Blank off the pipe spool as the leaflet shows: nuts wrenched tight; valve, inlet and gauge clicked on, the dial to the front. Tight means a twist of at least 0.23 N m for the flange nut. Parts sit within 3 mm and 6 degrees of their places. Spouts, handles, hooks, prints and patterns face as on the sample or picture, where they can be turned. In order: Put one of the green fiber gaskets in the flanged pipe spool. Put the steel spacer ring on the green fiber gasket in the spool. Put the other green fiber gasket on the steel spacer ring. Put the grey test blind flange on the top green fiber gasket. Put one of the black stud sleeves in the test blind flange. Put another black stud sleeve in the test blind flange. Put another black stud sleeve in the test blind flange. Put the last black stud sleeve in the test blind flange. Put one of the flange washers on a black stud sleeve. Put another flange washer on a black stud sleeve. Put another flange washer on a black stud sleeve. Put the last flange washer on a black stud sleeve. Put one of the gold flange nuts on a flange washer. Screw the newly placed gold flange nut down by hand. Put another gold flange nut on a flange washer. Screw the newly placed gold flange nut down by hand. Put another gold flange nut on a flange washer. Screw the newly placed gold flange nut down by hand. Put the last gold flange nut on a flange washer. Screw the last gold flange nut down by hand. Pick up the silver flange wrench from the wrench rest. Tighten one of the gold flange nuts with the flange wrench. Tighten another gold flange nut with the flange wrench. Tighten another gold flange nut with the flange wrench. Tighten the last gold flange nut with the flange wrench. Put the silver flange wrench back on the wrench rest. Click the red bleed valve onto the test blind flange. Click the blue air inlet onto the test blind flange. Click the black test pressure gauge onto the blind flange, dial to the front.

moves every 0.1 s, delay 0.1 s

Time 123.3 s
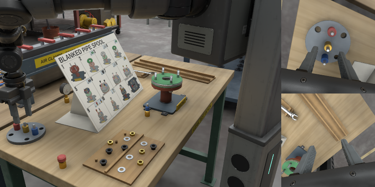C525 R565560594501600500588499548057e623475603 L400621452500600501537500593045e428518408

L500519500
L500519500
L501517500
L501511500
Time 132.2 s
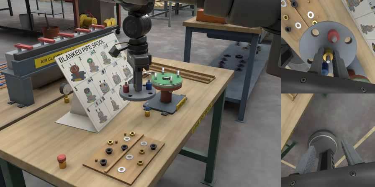C525 R640560545500600500594500535057e699475546 L501597468500600499468501595021e483505412

L532484548501479500500e525490549
L533485548501479500500e529490549
L532485548500478500500e533487548
L533484549501478500500e535488545
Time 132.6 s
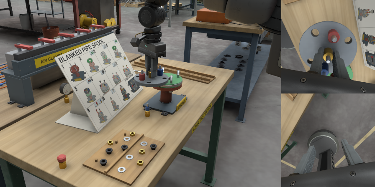C525 R640560545500600500594500535057e699475546 L513593488500600500441500580021e492501433

L532483549501478501500e536493542
L532485546501479501500e539494540
L527490538500482500500e537494534
L521495530500487500500e530499526
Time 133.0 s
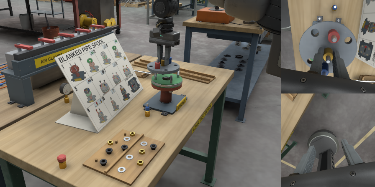C525 R640560545500600500594500535057e699475546 L526589509500600500419500558021e507499451

L511505516500492500500e517505515
L504513505501497500500e506509507
L498509498e499507501
L499500498e499502500
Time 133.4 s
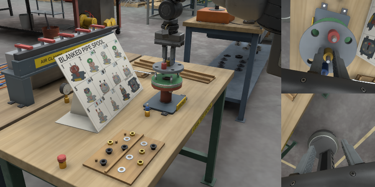C525 R640560545500600500594500535057e699475546 L530593515500600500413500550021e515501459

L500495498e500499500
Le501497500
Le501496500
hold
